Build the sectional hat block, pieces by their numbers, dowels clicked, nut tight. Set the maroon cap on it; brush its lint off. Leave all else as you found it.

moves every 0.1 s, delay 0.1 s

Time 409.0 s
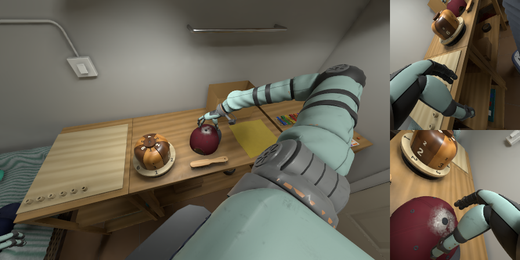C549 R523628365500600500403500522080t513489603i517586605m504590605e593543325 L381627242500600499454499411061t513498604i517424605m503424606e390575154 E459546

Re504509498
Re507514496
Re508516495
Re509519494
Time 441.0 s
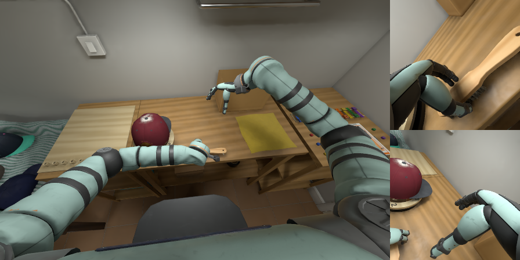C555 R522596347471594481443499582080t513490603i517588604m503590605e604580294 L505653323500600500505500400046t513490604i517431605m503432605e432600286 E494551

Lt500496500i500505500m500505500
Lt500496500i500505500m500505500
Lt500496500i500505500m500505500
Lt500496500i500505500m500505500
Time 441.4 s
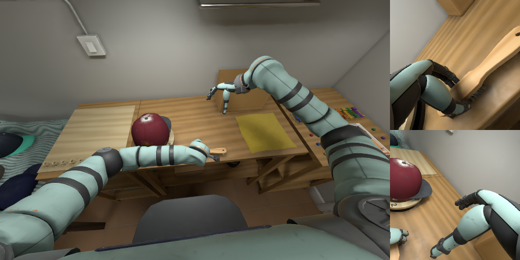C555 R522596347471594481443499582080t513490603i517588604m503590605e604580294 L505653323500600500505500400036t513486604i517437605m503437605e432600286 E494551

Lt500496500i500505500m500505500
Lt500499500i500505500m500505500
Lt500494499i500504499m500502499
Lt501478494i500513496m500506497
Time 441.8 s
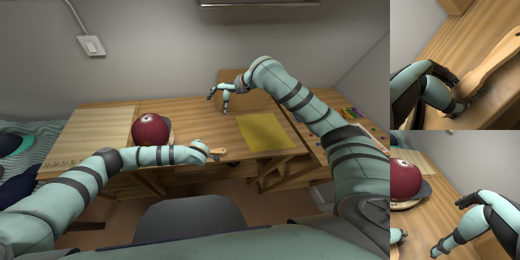C555 R522596347471594481443499582080t513490603i517588604m503590605e604580294 L505653323500600500505500400031t513485605i517442606m503442606e432600286 E494551

Lt503464486i500521492m500510495
Lt504461483i499524490m500513495
Lt505461483i499525490m501514495
hold
